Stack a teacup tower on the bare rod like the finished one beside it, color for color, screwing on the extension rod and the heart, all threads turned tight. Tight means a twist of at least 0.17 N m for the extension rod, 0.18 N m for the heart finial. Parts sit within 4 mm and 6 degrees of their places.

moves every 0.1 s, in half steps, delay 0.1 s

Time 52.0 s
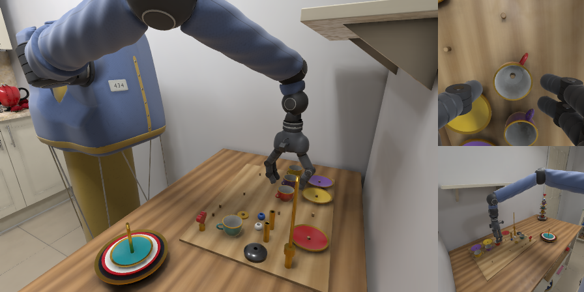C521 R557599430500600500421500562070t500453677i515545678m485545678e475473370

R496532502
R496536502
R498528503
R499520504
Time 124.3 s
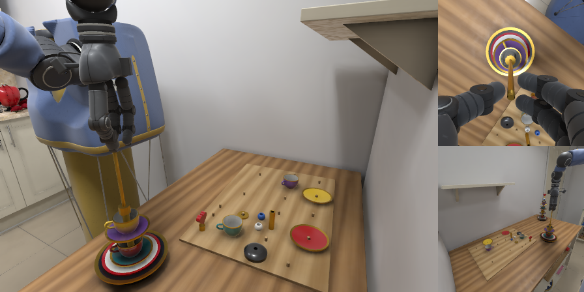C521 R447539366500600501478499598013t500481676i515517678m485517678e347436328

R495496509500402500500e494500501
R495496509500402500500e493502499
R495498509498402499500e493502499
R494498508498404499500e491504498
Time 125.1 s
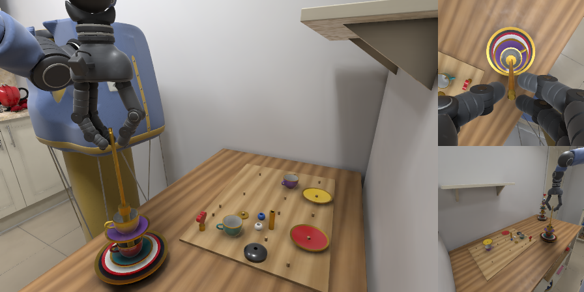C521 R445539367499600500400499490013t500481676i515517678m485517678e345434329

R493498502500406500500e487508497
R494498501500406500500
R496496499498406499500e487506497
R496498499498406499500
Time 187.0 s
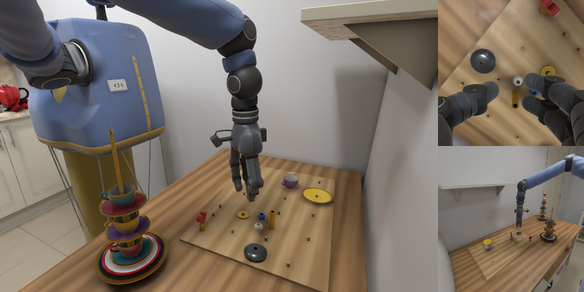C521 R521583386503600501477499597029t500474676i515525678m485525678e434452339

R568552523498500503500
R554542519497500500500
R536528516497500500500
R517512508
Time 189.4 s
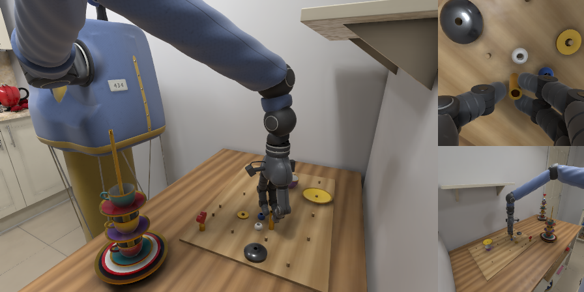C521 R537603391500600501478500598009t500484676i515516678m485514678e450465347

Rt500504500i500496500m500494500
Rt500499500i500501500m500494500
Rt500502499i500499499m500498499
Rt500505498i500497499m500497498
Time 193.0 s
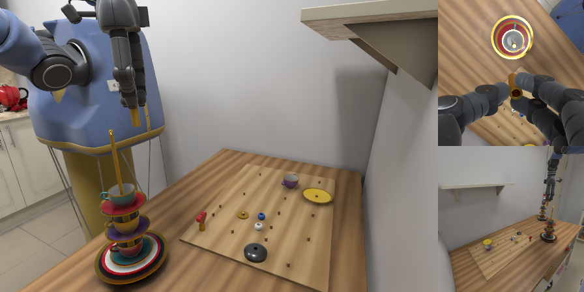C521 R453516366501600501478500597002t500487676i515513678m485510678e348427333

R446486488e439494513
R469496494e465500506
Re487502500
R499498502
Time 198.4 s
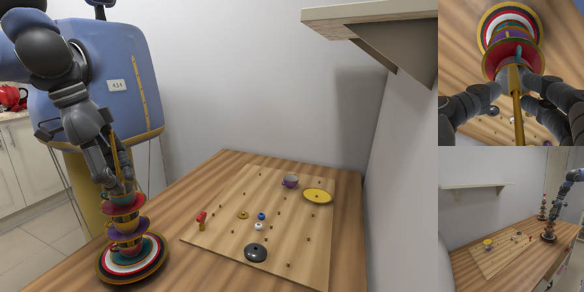C521 R445561364526596511477495597023t500477677i515523678m485522678e321471320

R505448507
R526440523499502502500
R551444542t500496500i500503500m500504500
R572466557499504504500t500487500i500512500m500512500
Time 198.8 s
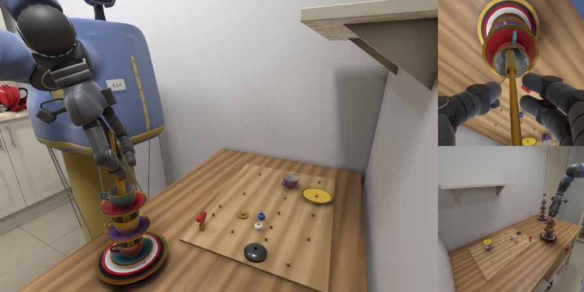C521 R451550368525596511478495597024t500476677i515523678m485523678e329464320

R586490559499504504500t500480500i500520500m500520500e614422503
R593506560498504503500t500475499i500525500m500525500e629432507
R591514559498504503500t500474499i500527500m500527500e631448508
R591520556500504503500t500476500i500524500m500524500e630462513
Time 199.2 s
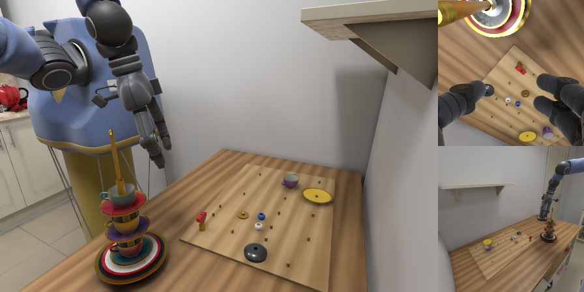C521 R470551381521597508482496598077t500449677i515549678m485549678e359447322

R592524551500504503500t500485500e628468518
R594526548498506503500
R596530547498506503500
R595532544498504503500
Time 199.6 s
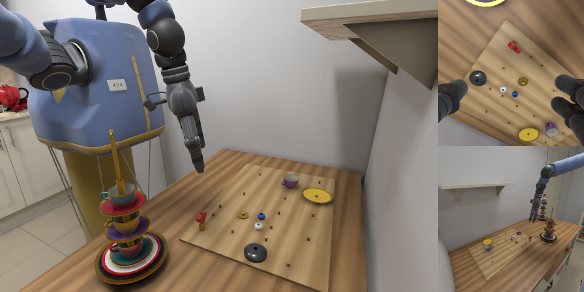C521 R491558391518598506486496599107t500435677i515564678m485564678e390440328

R593534540498504503500e618504531
R594534538499506502500e616506537
R596536537499506504500e614514539
R596536537499506504500e612520542
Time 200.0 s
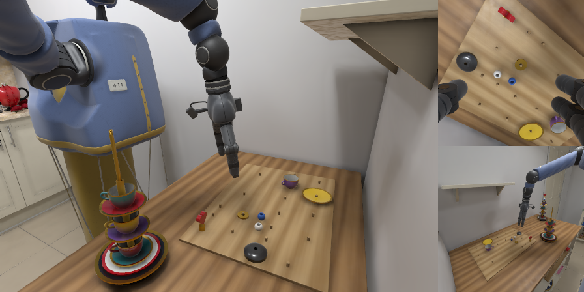C521 R511566399513599505490497599107t500435677i515564678m485564678e417440337

R597538535498506503500e607524545
R595538534498506503500e601528546
R594540533498506503500e599532549
R595540531497506500500e595534554
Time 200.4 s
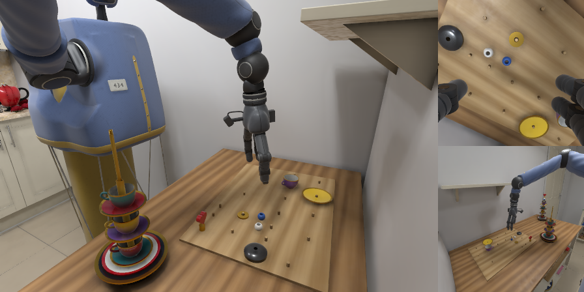C521 R532575407509600503494497600107t500434677i515564678m485564678e441445348

R597540532496506499500e591536556
R594540533497506500500e588540559
R594540533497504500500
R594544533497504500500
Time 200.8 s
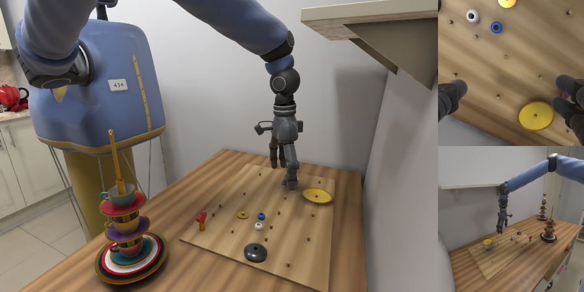C521 R553584414507600501498499600107t500434677i515564678m485564678e461453362

R593546534497504500500
R590546537497506500500
R586546539496506502500e576554582
R578548543498504503500e573554588
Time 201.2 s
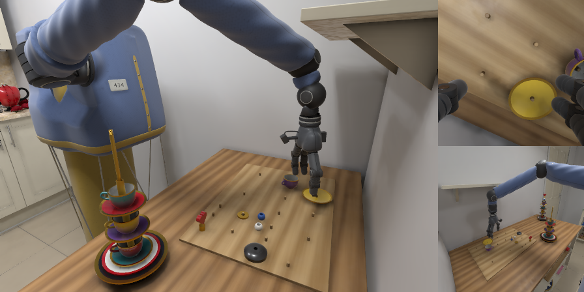C521 R573595422504600500502500600107t500434677i515564678m485564678e478464379

R568548546499502504500e566556587
R548542543500502503500
R527532534500502503500
R510512516
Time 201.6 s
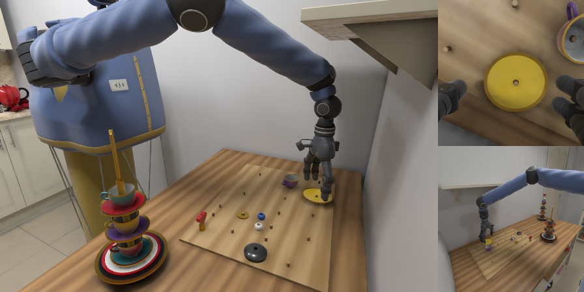C521 R584605432500600500504500600107t500434677i515564678m485564678e489473393

R502502504500500500500
hold
hold
hold
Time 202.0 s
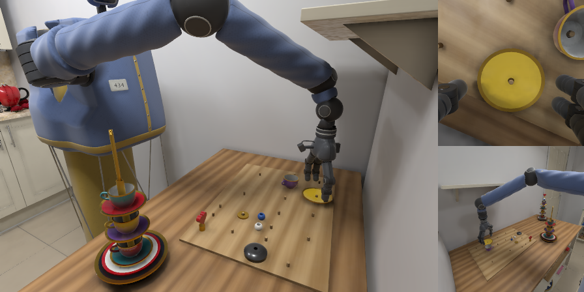C521 R584605432500600500504500600107t500434677i515564678m485564678e489474394

hold
hold
R499498502
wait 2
R499514502
R498530503
R499534504
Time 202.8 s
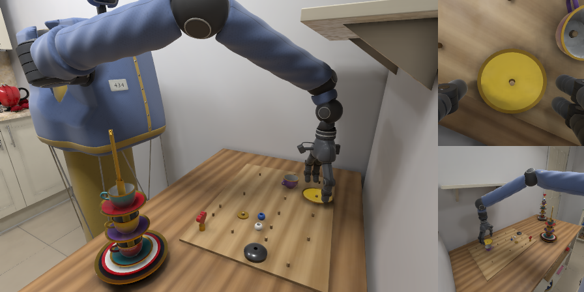C521 R584609432500600500504500600107t500434677i515564678m485564678e490477394

R500524503
R499518502
R499510502
R499504502
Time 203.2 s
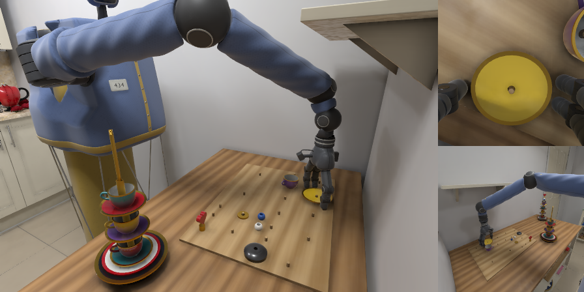C521 R584613432500600501504499600107t500434677i515564678m485564678e490480394

Rm500501500
hold
hold
Rt500510500i500491500m500492500
Rt500512500i500488500m500488500
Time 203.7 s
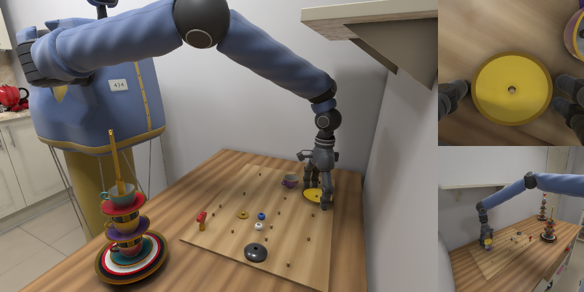C521 R584613432500600501504499600106t500435677i515564678m485564678e490480394

Ri500488500m500488500
Rt500508500i500494500m500495500
Rt500496500i500499500m500499500
Rt500500501i500496500m500496500
Rt500504500i500492500m500493500
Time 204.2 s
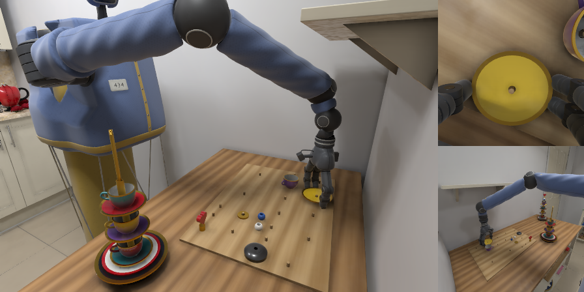C521 R584613432500600501504499600094t500440677i515557678m485557678e490480394

Rt500508500m500492500
Rt500511499i500490500m500490500
Rt500510500i500490500m500490500
Rm500489500
Rt500510500i500489500
hold
R497498500
R497488500
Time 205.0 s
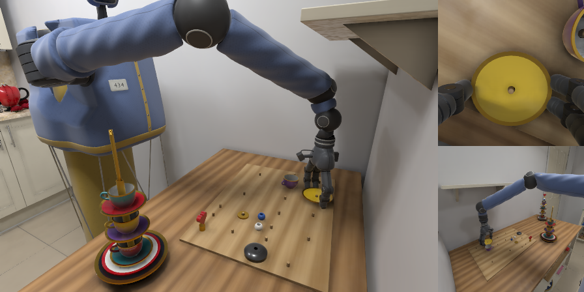C521 R584613432500600501504499600091t500442677i515555678m485555678e490480394

R499478502
R500470503
R496464502
R493454499498500499500e494472501
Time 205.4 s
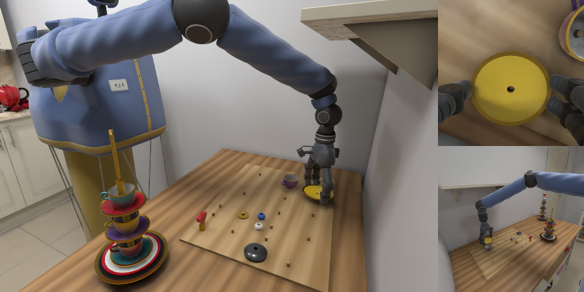C521 R584608432500600500504500600091t500442677i515554678m485555678e489476393

R476448492497500495500e480460477
R450448479493500487500e457448441
R429450467494500485500e442446422
R416450465
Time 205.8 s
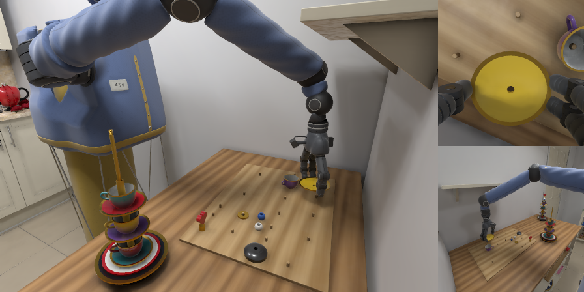C521 R575597427508600496504503600091t500442677i515554678m485555678e480464382

R413450465500500500500
R413452465
R413452468501500506500e440462443
R412450469504500508500e439462448
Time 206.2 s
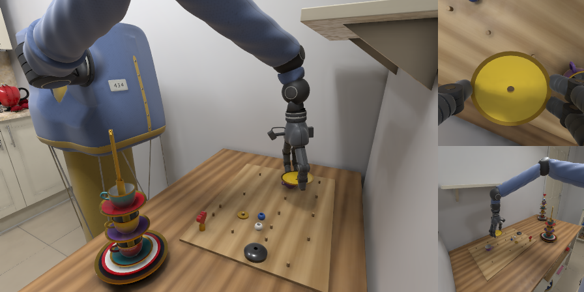C521 R556587419509600496504503600091t500442677i515554678m485555678e466454367

R412450469504500511500e438466449
R412450469504500511500e437468454
R412450469503500510500e436468455
R411448471503500510500e433470455
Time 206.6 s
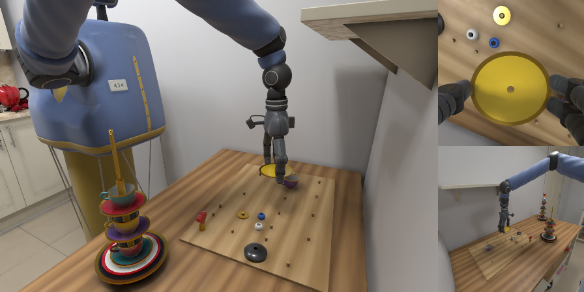C521 R537577412504600499503501600091t500442677i515554678m485555678e451446356

R413446472504500508500e429470457
R413446472e424470458
R413444472e421468464
R413442472
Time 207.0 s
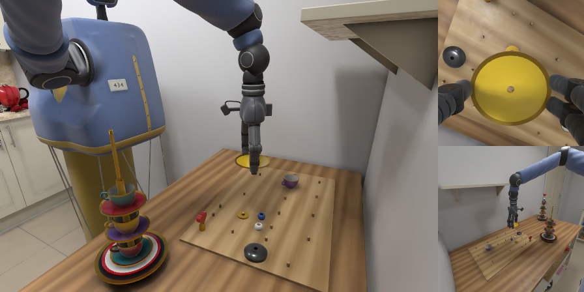C521 R518565405501600500503500600091t500442677i515554678m485555678e433438347

R414442474
R415440472
R418440472
R419438470e409474477
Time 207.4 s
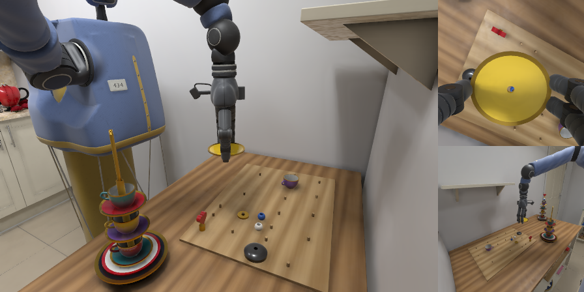C521 R499553399502600500503499600091t500442677i515554678m485555678e413432339

R421438468e406474480
R419436467e404482480
R421438464e401488481
R423438462e400490485
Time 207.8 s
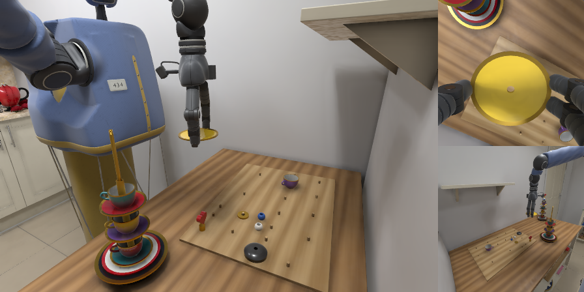C521 R482540391502600500503500600091t500442677i515554678m485555678e391428335

R422438460e399494487
R423440455e400502485
R424446451e401508486
R422454447e400516488
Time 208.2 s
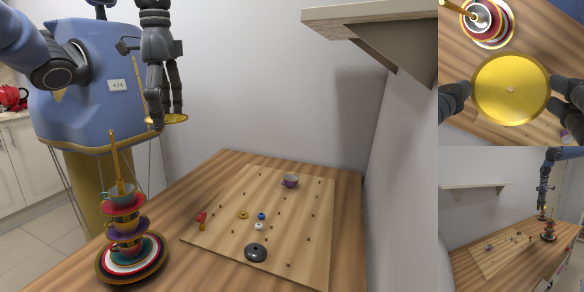C521 R465528381501600501503499600090t500442677i515554678m485555678e368427332

R422468444e403526488
R425482444e410534485
R435494450e423528491
R451502462e440516499
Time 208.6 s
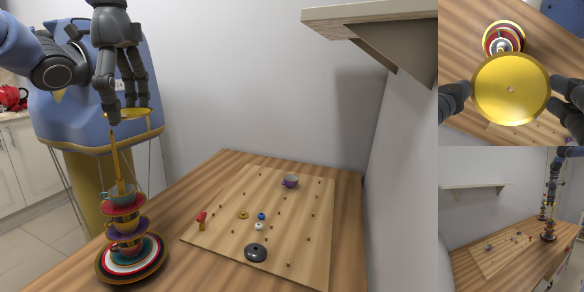C521 R449524369501600501503499600090t500442677i515554678m485555678e347433329

R470504479e463508502
R488500493
hold
hold
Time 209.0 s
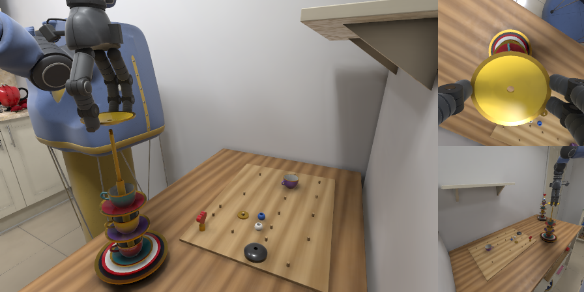C521 R446525365500600501503499600090t500442677i515554678m485555678e343434330

hold
R498504503499500502500
R496512505
R496514505
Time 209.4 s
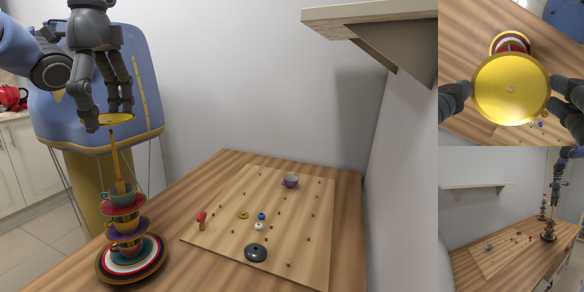C521 R445527365500600500503500600090t500442677i515554678m485555678e344434330

R498514503
R499514504
R500518503
R500536503
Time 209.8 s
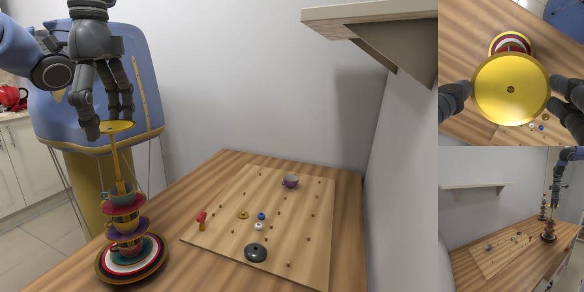C521 R445531365499600500503500600090t500442677i515554678m485555678e344436328

R500558503e502530484
R499576504e505536481
R499584504e508542476
R498576503e507542478
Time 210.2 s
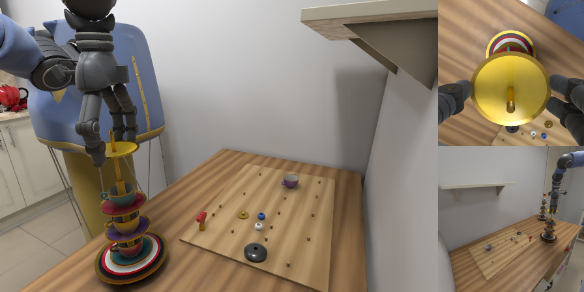C521 R445547366499600500503500600090t500442677i515554678m485555678e348442325

R499558504e504534482
R499538504e499526489
R499520504e496518492
R498508503
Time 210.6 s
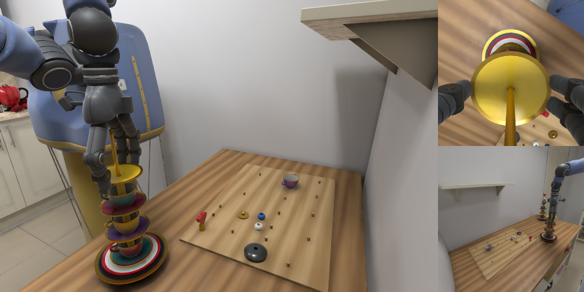C521 R445557366499600500503500600090t500442677i515554678m485555678e350446323

Rt500508500i500493500m500493500
Rt500503500i500498500m500498500
Rt500499500i500501500m500501500
Rt500498500i500502500m500502500
Rt500497500i500503500m500503500
Rt500496500i500504500m500504500
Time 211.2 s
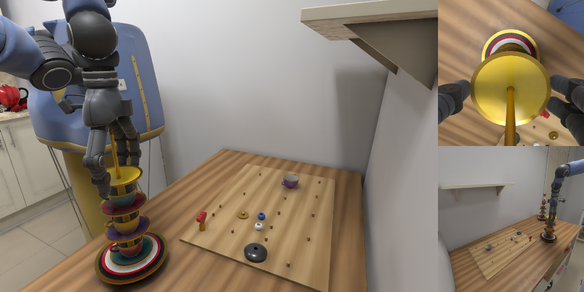C521 R445557366500600500503500600095t500439677i515556678m485557678e349447322

Rt500495500i500506500m500506500
Rt500498500
hold
Rm500501500
hold
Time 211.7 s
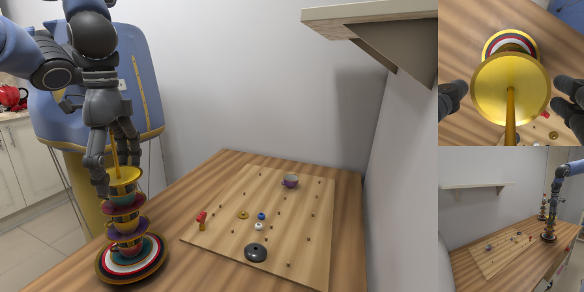C521 R445557366500600500503500600104t500436677i515562678m485562678e349447322

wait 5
R501496506
hold
hold
hold
R499474502
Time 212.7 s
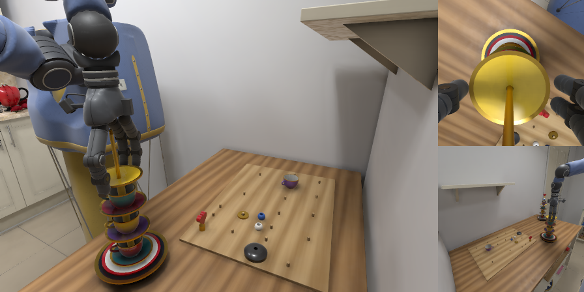C521 R445557366500600500503500600104t500436677i515562678m485562678e350447322

R503450505
R524440521e515466514
R549448541t500505500i500495500m500495500e549452518
R572470554t500512500i500487500m500488500e579452519
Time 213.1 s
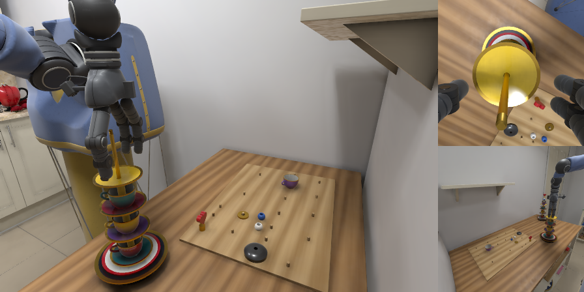C521 R450546370500600500503500600102t500437677i515561678m485562678e354439326

R581496558t500512500i500487500m500487500e596464517
R583512560i500488500m500488500e603476514
R580522560t500504500i500495500m500495500e603488514
R579528562t500503500i500496500m500496500e603496514
